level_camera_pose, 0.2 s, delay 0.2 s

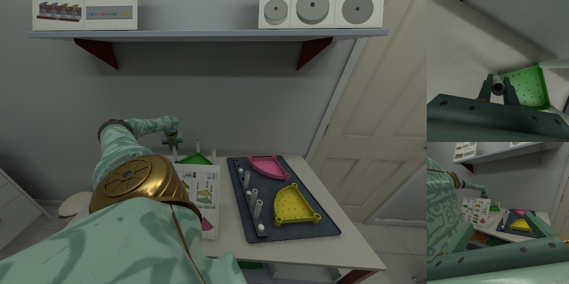R 346 257 -111, -40 7 91, 90 -17 41, 110. L -237 489 712, -10 94 33, 97 2 23, 22. Base. Head 66 32. Camera 640, 0 53 85, 100 0 0
R586564222460507591590483541110 L441622428490594533597502523022 B500500500 E500500

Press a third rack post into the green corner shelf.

L441625428490594533597502523012 E499500
